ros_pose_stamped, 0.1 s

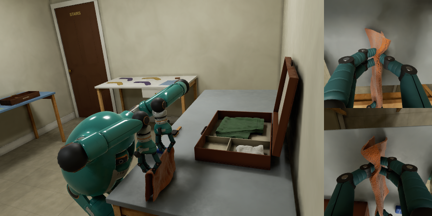R 411 -155 936, 8 0 -100, -99 -9 -7, 0, tips 0 -10 144, 12 6 144, -12 5 145. L 393 33 937, 7 1 -100, 99 7 8, 1, tips 0 9 145, 12 -9 146, -12 -9 146. Base. Camera 916 -888 1506, -47 82 -31, 88 46 -10
right_pose: {position: {x: 0.4109, y: -0.1545, z: 0.9363}, orientation: {x: -0.737, y: 0.675, z: -0.029, w: 0.024}}
right_gripper: {position: 0.0000}
right_thumb: {thumb_x: 0.0000, thumb_y: -0.0103, thumb_z: 0.1443}
right_index: {index_x: 0.0115, index_y: 0.0062, index_z: 0.1439}
right_middle: {middle_x: -0.0115, middle_y: 0.0052, middle_z: 0.1452}
left_pose: {position: {x: 0.3927, y: 0.0333, z: 0.9366}, orientation: {x: 0.680, y: 0.732, z: 0.029, w: 0.024}}
left_gripper: {position: 0.0007}
left_thumb: {thumb_x: 0.0000, thumb_y: 0.0086, thumb_z: 0.1454}
left_index: {index_x: 0.0115, index_y: -0.0090, index_z: 0.1463}
left_middle: {middle_x: -0.0115, middle_y: -0.0095, middle_z: 0.1458}
base: {forward: 0.0000, left: 0.0000, turn_left: 0.000}

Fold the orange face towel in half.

right_pose: {position: {x: 0.4310, y: -0.1526, z: 0.9474}, orientation: {x: -0.736, y: 0.674, z: -0.042, w: 0.038}}
right_thumb: {thumb_x: 0.0000, thumb_y: 0.0197, thumb_z: 0.1250}
right_index: {index_x: 0.0115, index_y: -0.0147, index_z: 0.1330}
right_middle: {middle_x: -0.0115, middle_y: -0.0179, middle_z: 0.1318}
left_pose: {position: {x: 0.4128, y: 0.0352, z: 0.9476}, orientation: {x: 0.679, y: 0.732, z: 0.043, w: 0.036}}
left_gripper: {position: 0.0000}
left_thumb: {thumb_x: 0.0000, thumb_y: -0.0245, thumb_z: 0.1228}
left_index: {index_x: 0.0115, index_y: 0.0169, index_z: 0.1320}
left_middle: {middle_x: -0.0115, middle_y: 0.0154, middle_z: 0.1324}
